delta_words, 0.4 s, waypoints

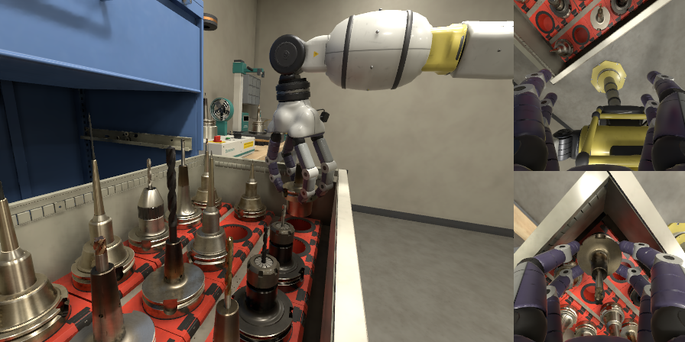R 129 192 642, 17 98 10, 50 0 -87, 81, tips 30 -53 234, 29 54 234, -29 50 234, -29 -48 234. L 101 -89 22, 0 100 0, 81 0 59, 202, tips 29 117 235, 29 -117 235, -29 -117 235, -29 117 235. Camera 310, 1 23 97, 100 -5 0

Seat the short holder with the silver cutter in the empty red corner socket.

R right 1 down 36 near 2 close 15t499521495i500468492m500469492r500530492 L right 1 near 2
